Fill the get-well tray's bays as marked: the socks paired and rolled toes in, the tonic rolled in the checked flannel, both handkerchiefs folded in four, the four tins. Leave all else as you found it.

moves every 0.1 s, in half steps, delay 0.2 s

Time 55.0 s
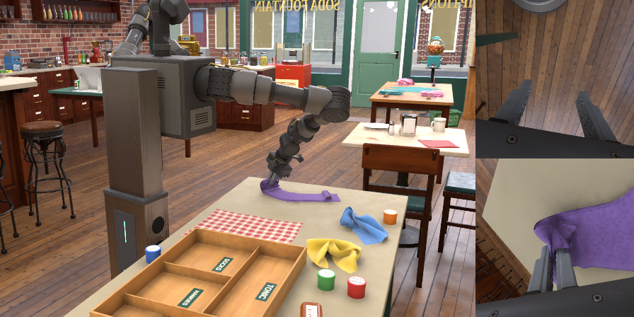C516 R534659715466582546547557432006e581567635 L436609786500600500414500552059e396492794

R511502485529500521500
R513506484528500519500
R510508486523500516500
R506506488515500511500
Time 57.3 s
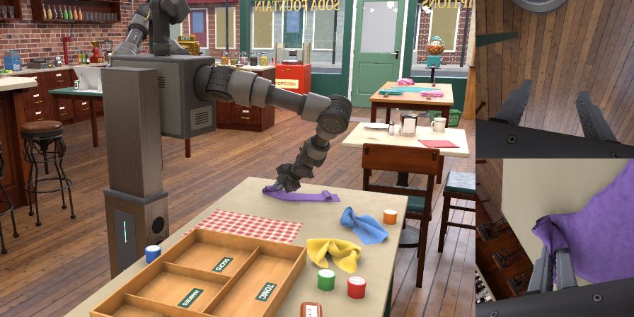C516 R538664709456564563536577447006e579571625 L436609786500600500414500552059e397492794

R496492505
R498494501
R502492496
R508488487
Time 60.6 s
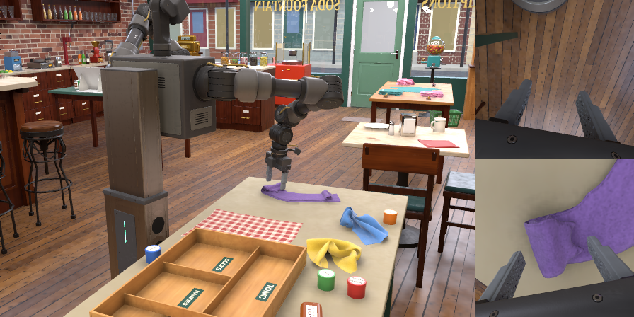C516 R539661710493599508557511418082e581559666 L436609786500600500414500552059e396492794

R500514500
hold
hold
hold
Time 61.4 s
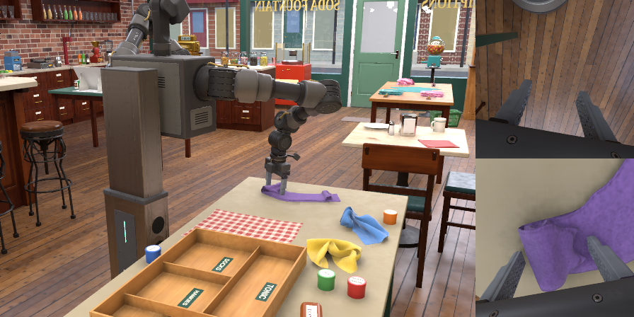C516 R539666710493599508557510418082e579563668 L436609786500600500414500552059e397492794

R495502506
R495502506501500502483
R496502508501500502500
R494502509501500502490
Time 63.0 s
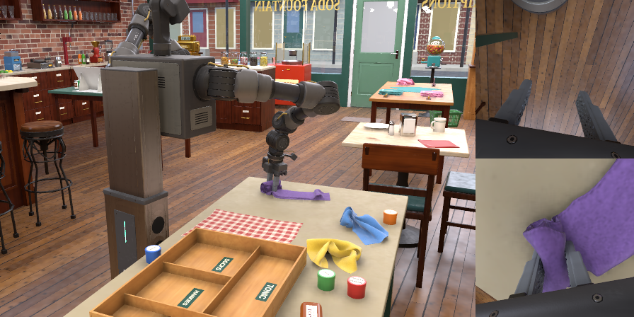C516 R535666714492599511556514419029e578564670 L436609786500600500414500552059e397492794

hold
R500500500505500504500
R498498501513500508500
R498498501519500514500
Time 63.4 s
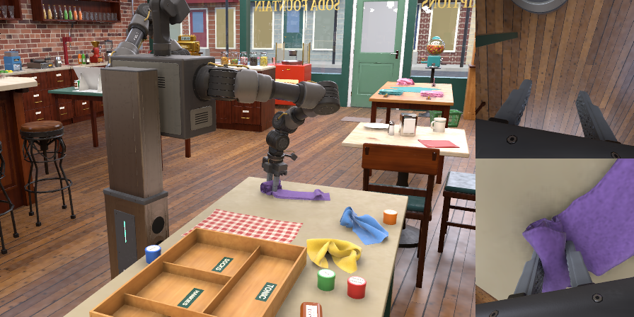C516 R535666714491599511556514419026e579564670 L436609786500600500414500552059e397492794

R498496501524500517500
R498494501528500519500
R500492500529500521500
R502490496527500518500
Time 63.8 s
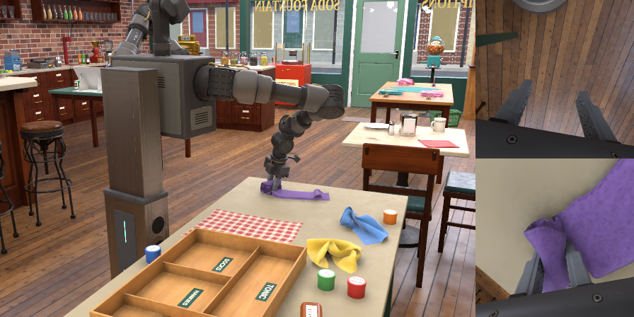C516 R535665714482595525554530422026e581566659 L436609786500600500414500552059e397492794

R506490491522500514508
R510490486509500506500
R515492483499500498517
R514494481491500494500
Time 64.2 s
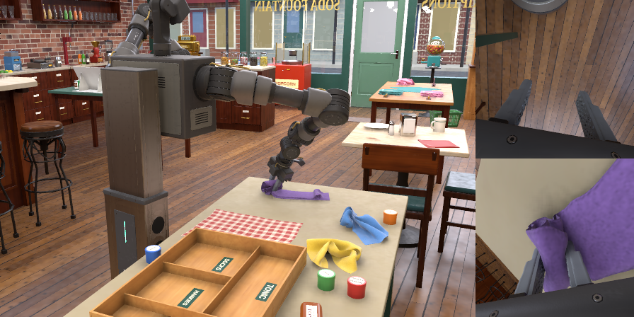C516 R536664713472587539550548428026e581568642 L436609786500600500414500552059e397492794

R515496480487500492504e504482512
R515496480486500490500e504480517
R515496480487500492504
R514496478490500492500
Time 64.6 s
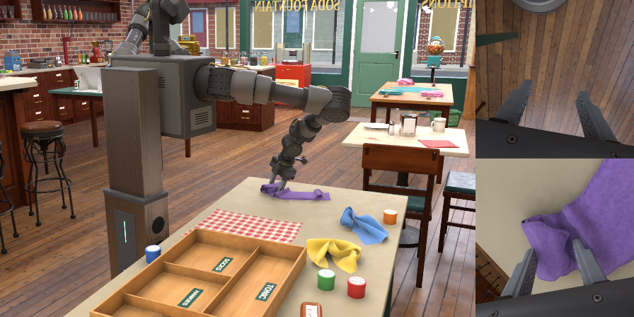C516 R539662709477592533552540425047e582564641 L436609786500600500414500552059e396492794

R514498478490500492500
R514500478491500494500
R514500481492500496504
R514500481495500496500
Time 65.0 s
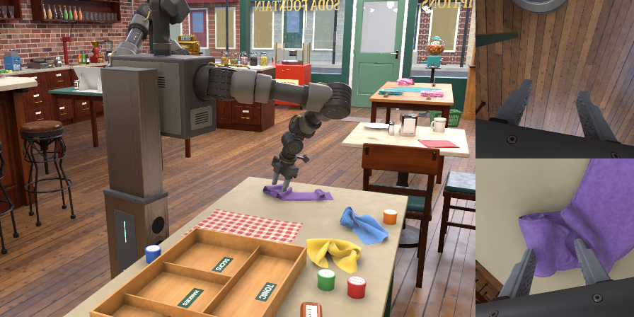C516 R542662704481594527554533422051e582562641 L436609786500600500414500552059e397492794

R514500481495500496500
R511500485
R508500490
R503502493499500498500
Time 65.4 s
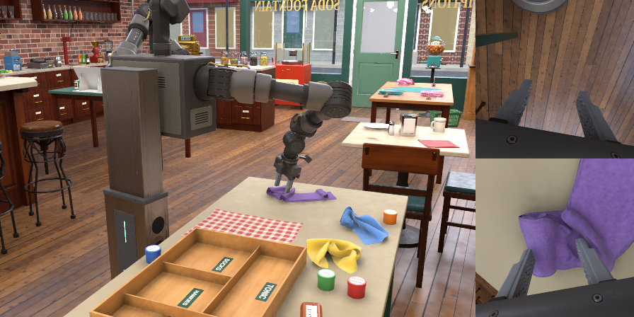C516 R545662701483596523555529421055e583561640 L436609786500600500414500552059e397492794

hold
hold
hold
hold
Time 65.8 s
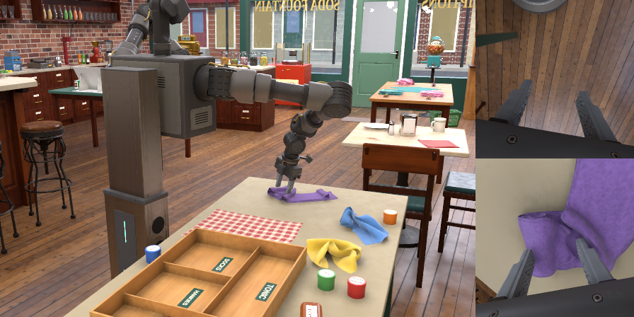C516 R545662700484596523555528421055e583561639 L436609786500600500414500552059e397492794

R500488500497500499500
R498476504496500498500
R494464509491500494500
R490458514486500490500
R488458518481500486500e501460589
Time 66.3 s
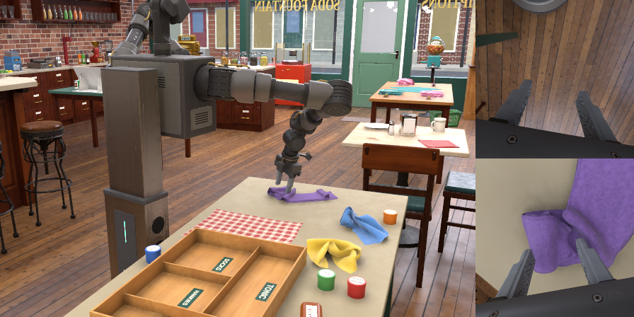C516 R545658700486597520555524420055e583559641 L436609786500600500414500552059e397492794

R486464522476500483497e493462617
R484472523473498482500e482464632
R484478523472500481500e472470636
R484484523472500481500
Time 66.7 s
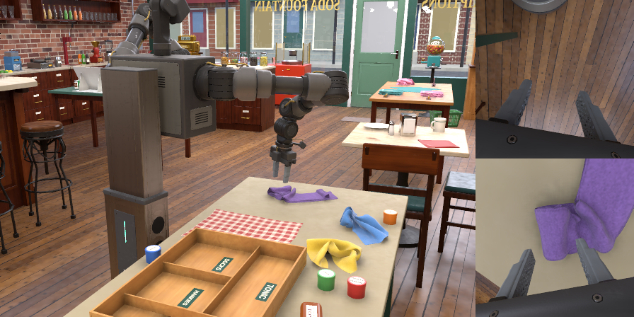C516 R543651704494600507557509418054e583553656 L436609786500600500414500552059e397492794

R484488523472500481500
R486490519479500483500
R490496514485500489500e461486573
R496498505491500494497
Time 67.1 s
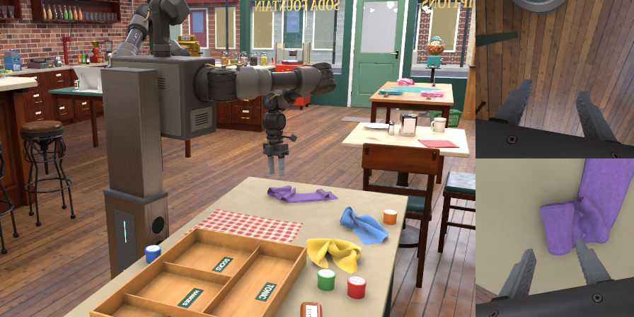C516 R539648709509599487556484419052e573548687 L436609786500600500414500552059e396492794

R500500500498500497497
R501502497500500500500
R499500498
hold
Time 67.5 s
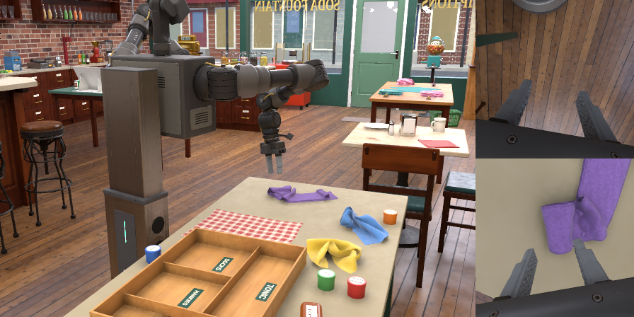C516 R539648710512598483555479419049e571546692 L436609786500600500414500552059e397492794

hold
hold
hold
hold
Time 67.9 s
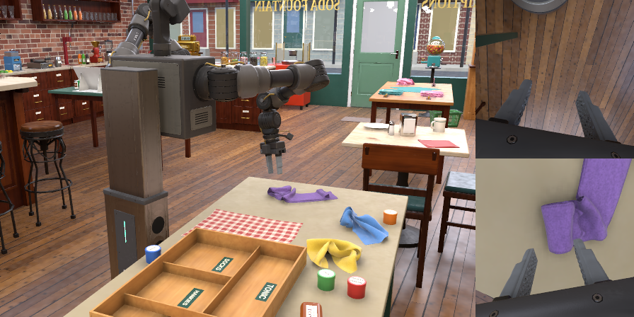C516 R539647710511598483556479420049e571546692 L436609786500600500414500552059e397492794

hold
hold
R500502500
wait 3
R502510499496502498497
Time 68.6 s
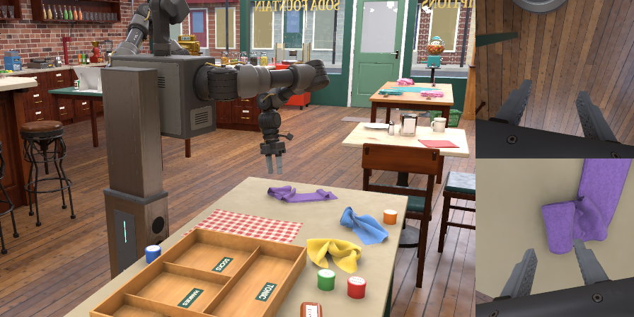C516 R539648710511598483556479420049e571546692 L436609786500600500414500552059e397492794

R502520499492504496494
R502534499490504492500
R503540501490504492500
R502546499491504494500
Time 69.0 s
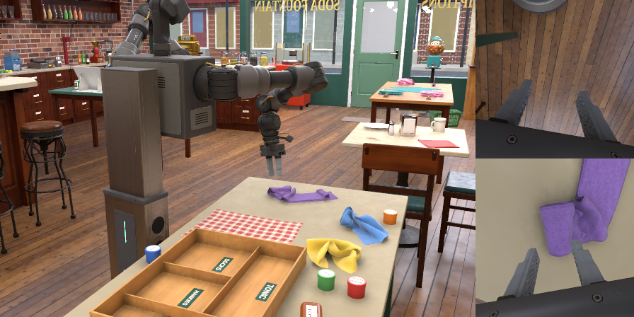C516 R539652709514597478553474419043e569550695 L436609786500600500414500552059e397492794

R503544498
R504546492
R506542488
R506534488
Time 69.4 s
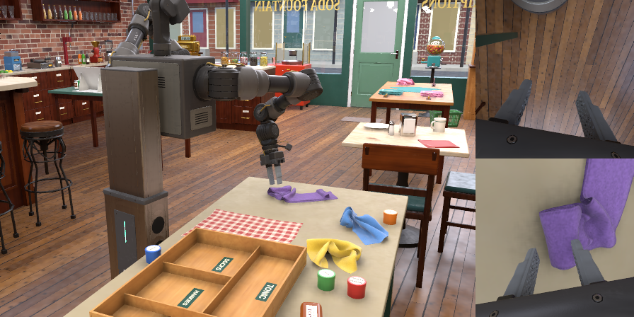C516 R540661709516595474551469420043e566558699 L436609786500600500414500552059e397492794

R504522492
R502512496
hold
hold
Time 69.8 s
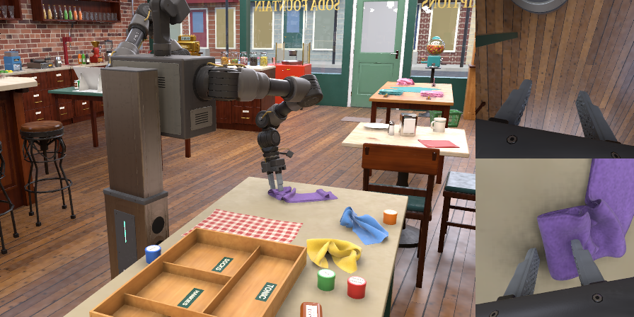C516 R541666707516595474551470420043e566561697 L436609786500600500414500552059e397492794

hold
hold
R502504496497500499490
R504504495497500499480
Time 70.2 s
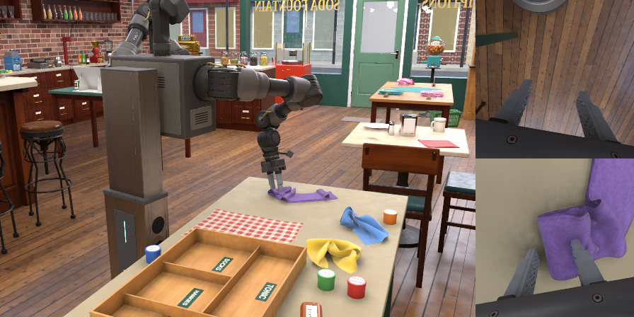C516 R541666707516595475551470420043e566561697 L436609786500600500414500552059e397492794

R503504493
R502500496500500500485
R502498496
R502500496500500500492
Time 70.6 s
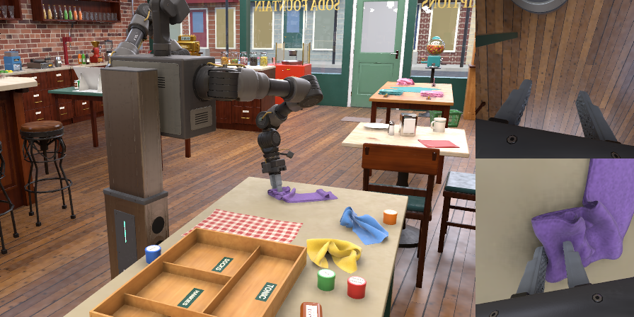C516 R541666706516595473551469420017e566562697 L436609786500600500414500552059e397492794

R502502496
R502502496
hold
R501502497500502500497
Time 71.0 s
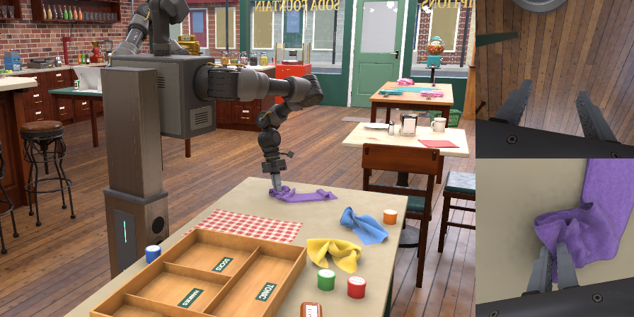C516 R542666706516595473551469420008e567561697 L436609786500600500414500552059e397492794

hold
hold
hold
R498494501504500502500e503488498
R498486504508500504500
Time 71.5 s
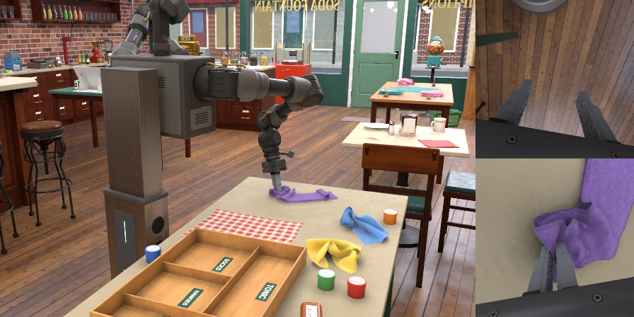C516 R542666706516595473551469420007e567561696 L436609786500600500414500552059e397492794

R496476508510500508500
R492468513514500510500
R489466515518500512500
R488468518518500512500
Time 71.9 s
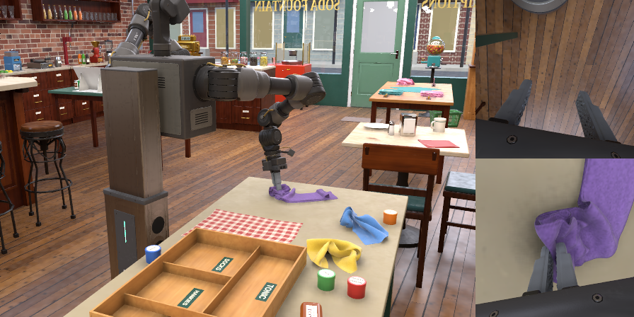C516 R541663706514596477551474418007e569558694 L436609786500600500414500552059e396492794

R485472525521500512500
R484476526521500512500
R486482522518500512500
R490488517511500509500
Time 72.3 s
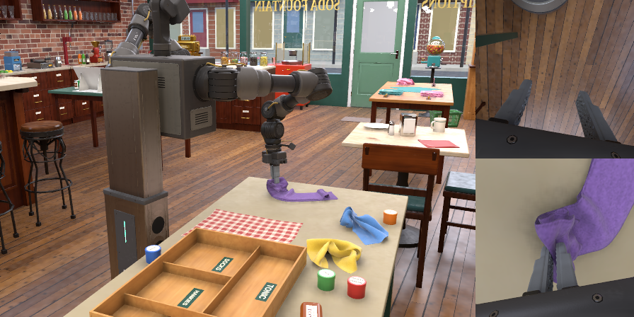C516 R539657710506599490553489416007e574553686 L436609786500600500414500552059e396492794

R494494509506500505500
hold
hold
R500500500
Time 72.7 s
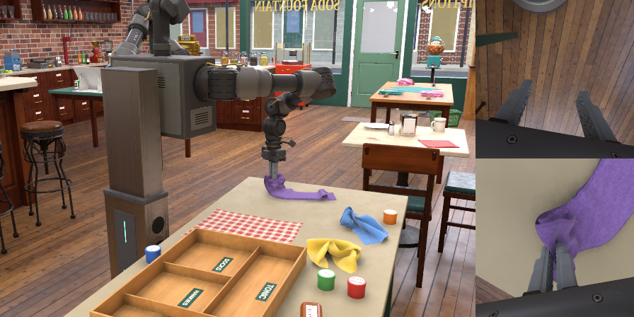C516 R537654714500600499553500415006e576552681 L436609786500600500414500552059e396492794

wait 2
R498500501505500504500
R498500501512500506500
R497500499520500511500
R497502499526500516500
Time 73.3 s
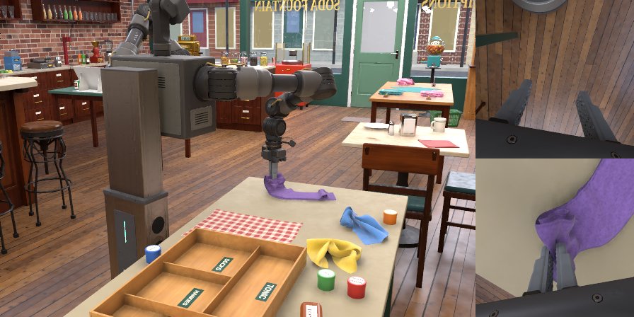C516 R536654714498600502554502416006e577553678 L436609786500600500414500552059e396492794

R499502498530500518500
R501502497531498520500
R501502497531498520500
R502504499529498521500
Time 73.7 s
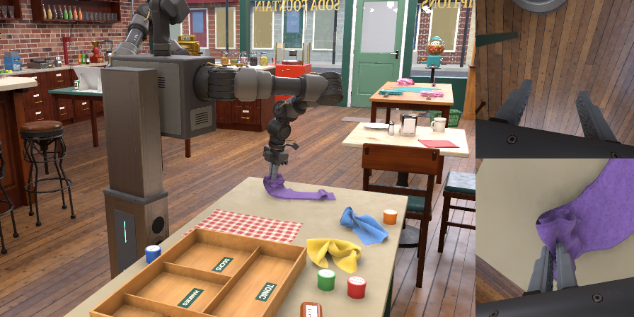C516 R536654714488597519552523418006e582558658 L436609786500600500414500552059e396492794

R503504498529498521500
R505502497529496521500
R504504495531496520500e494514424
R504504492531496520500
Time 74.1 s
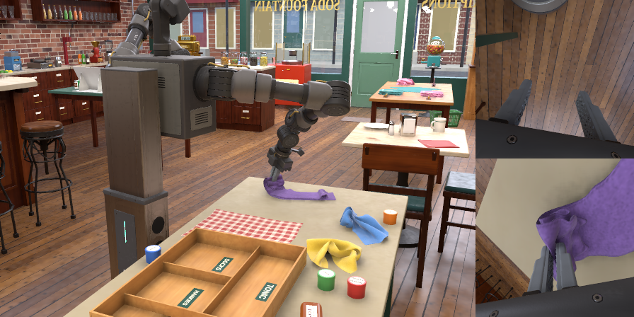C516 R536655714475590536549543425006e583562643 L436609786500600500414500552059e396492794

R504506492529494521500
R506506491528494519500
R509508489528494519500
R511510485525492519500
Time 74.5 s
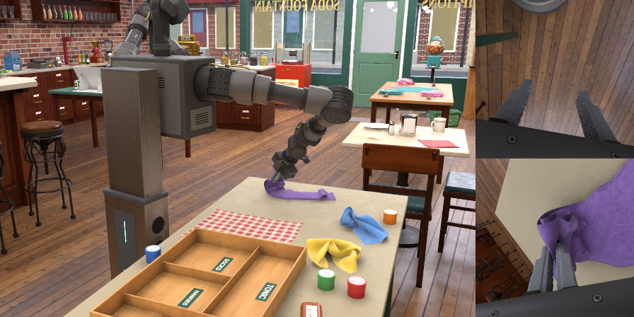C516 R537656712461575553544566439006e580566627 L436609786500600500414500552059e396492794

R513512484521492517500
R515512483514492513500
R519514482507492507500
R519514482502492503500
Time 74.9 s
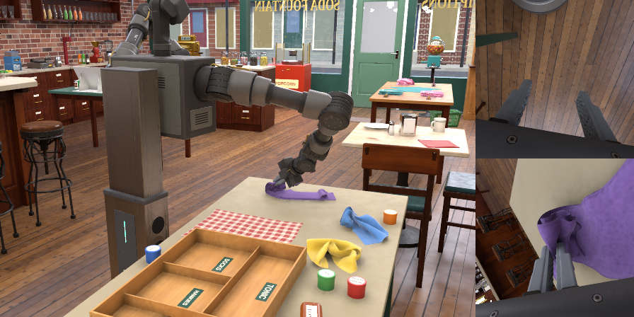C516 R539658709450561562538579452006e579568623 L436609786500600500414500552059e396492794

R516512484500492500500
R514508488499492498500
R508504494
hold
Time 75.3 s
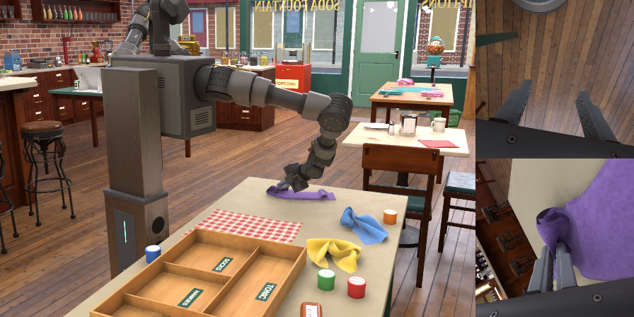C516 R543661705445558560539581457006e579569623 L436609786500600500414500552059e396492794

hold
hold
R500504500498500497500
R502508499494500495500
R502510499493500493500
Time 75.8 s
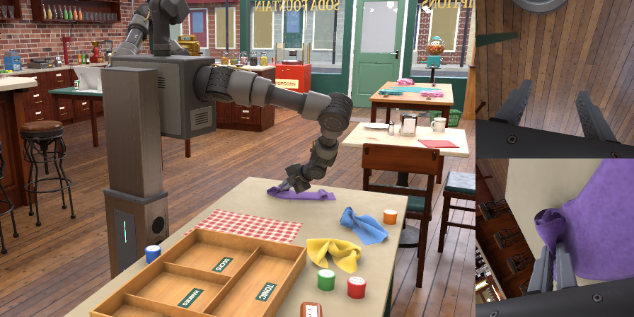C516 R544661705444559559540581457006e579569624 L436609786500600500414500552059e396492794

R500508500493500493500
hold
R500502500
hold
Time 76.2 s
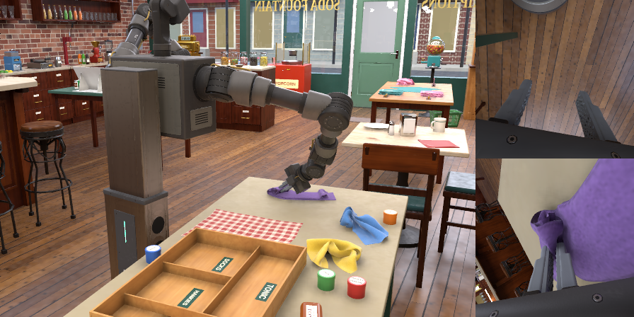C516 R544663705447563556543577454006e579569624 L436609786500600500414500552059e396492794

hold
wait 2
R497498502500500500507
R495494503500500500516
R496492505
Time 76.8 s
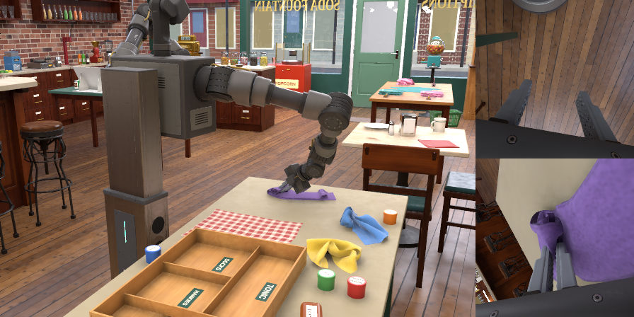C516 R544663705447564556543577453006e579569625 L436609786500600500414500552059e396492794

R498492504
R500494500
R502494496
R509488492
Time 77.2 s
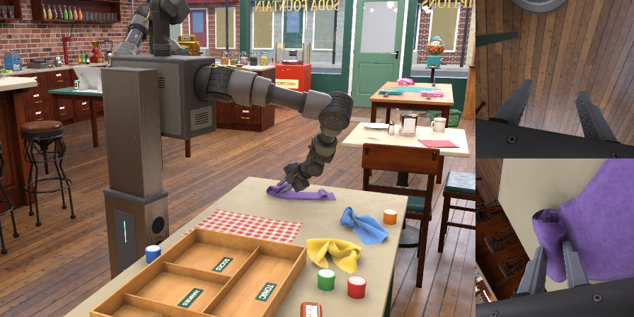C516 R544662705447564556543577453022e579568625 L436609786500600500414500552059e396492794

R514482485
R516478481
R518478480
R517480483
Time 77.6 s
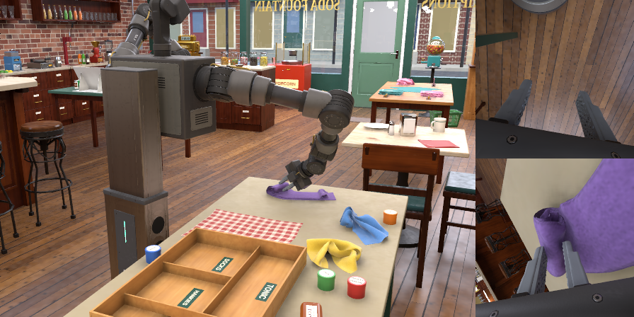C516 R546659703447564556543577453022e579566621 L436609786500600500414500552059e396492794

R511486488
R505492494
hold
hold
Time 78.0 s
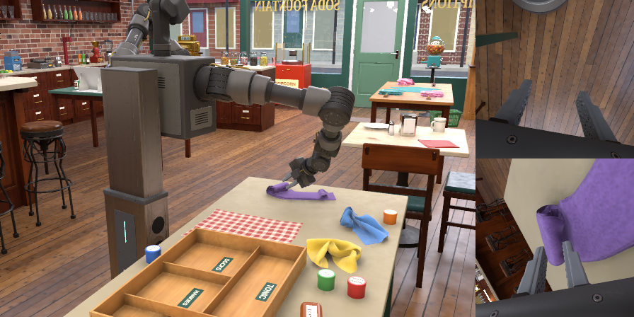C516 R549655700447564556543577453022e579563617 L436609786500600500414500552059e396492794

hold
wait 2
R498498501494502495503
R498496501488506489509
R495492503480508485500
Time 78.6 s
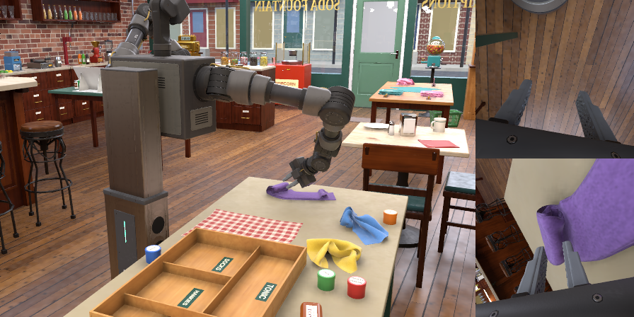C516 R549656700447564556543577453022e579563617 L436609786500600500414500552059e396492794

R493490505475510481505
R492490506472510478500
R493492507471508476505e513478540
R493494507471506476500
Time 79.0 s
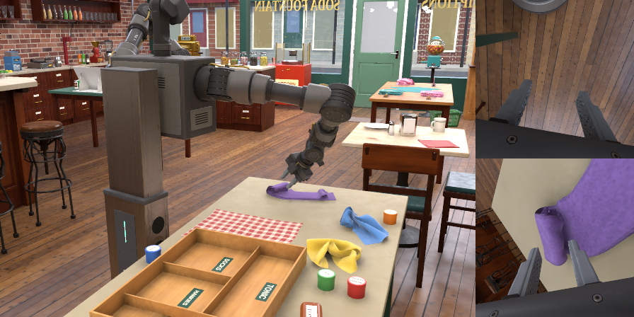C516 R548654701459577548548563439036e579561618 L436609786500600500414500552059e396492794

R494496509471506476503
R491500508470506477500
R490500510471504479500
R488500511470502477500
